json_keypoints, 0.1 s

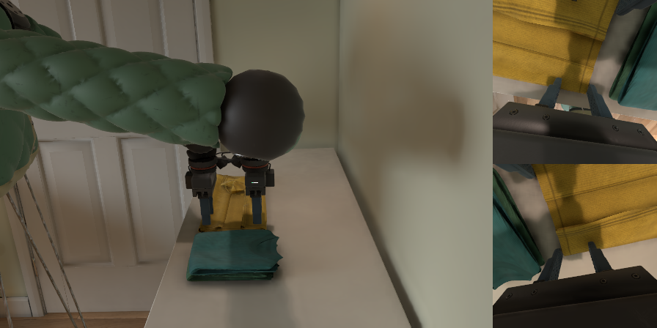R 656 79 797, 0 0 -100, 20 98 0, 50. L 534 105 798, 0 0 -100, -19 -98 0, 50. Base. Camera 493 -974 1314, 13 93 -34, 99 -15 -5
{"right": {"points": [656.7, 79.4, 917.2, 649.5, 45.1, 797.2, 663.2, 113.7, 797.2]}, "left": {"points": [534.1, 104.9, 917.8, 527.6, 70.4, 797.9, 540.9, 138.8, 797.7]}, "base": [0.0, 0.0, 0.000]}

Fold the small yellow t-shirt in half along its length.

{"right": {"points": [656.8, 79.3, 915.0, 649.6, 45.1, 795.0, 663.3, 113.7, 795.0]}, "left": {"points": [534.2, 105.0, 915.7, 527.8, 70.5, 795.7, 541.1, 138.8, 795.6]}}
